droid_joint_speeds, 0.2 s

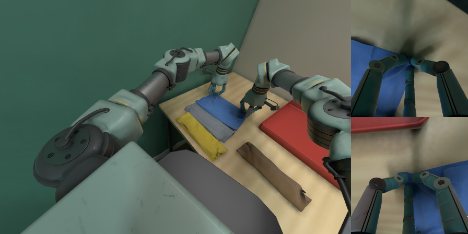R joints 97 -12 -125 34 -90 90 67, 647 21 16, 10 -9 -99, -61 78 -13, 14, tips 0 -12 147, 13 7 146, -18 8 147. L joints 90 19 -98 44 -119 97 32, 689 238 17, 11 6 -99, 80 59 12, 14, tips 0 11 147, 13 -7 147, -16 -9 147. Torso joints 252. Base. Camera 85 50 483, 49 41 -77, 64 -77 0

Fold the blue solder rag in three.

[0.01, 0.00, 0.00, 0.02, 0.00, -0.01, 0.02, 0.96, 0.000, 0.015, 0.000, -0.010, -0.006, 0.002, -0.004, 0.005, -0.002, 0.01, 0.02, 0.00, 0.07, -0.01, 0.01, 0.05, 0.96, 0.000, -0.015, 0.000, -0.013, 0.006, 0.000, 0.000, 0.000, 0.000, 0.000, 0.000, 0.000, 0.00]
